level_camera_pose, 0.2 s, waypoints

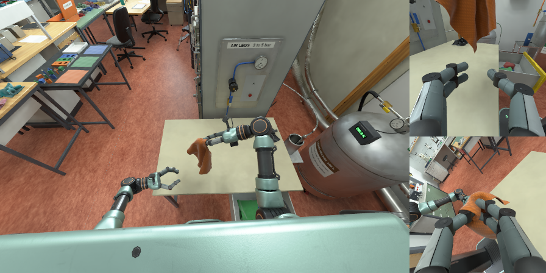R 8 525 338, -85 52 7, 39 54 74, 0, tips 0 -8 145, 12 4 148, -12 0 146. L -153 754 259, 95 15 27, 27 2 -96, 34, tips 0 26 145, 12 -25 146, -12 -25 146. Base. Head -3 55. Camera 1666, 0 82 57, 100 0 0
R502631334415552507539554574000t500500500i500500500m500500500 L462689315595515527527502404034t500500500i500500500m500500500 B500500500 E500500

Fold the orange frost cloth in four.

R501631334414550506540561568000t500524485i500477487m500484491 L463690315595512529529501404034 E499500
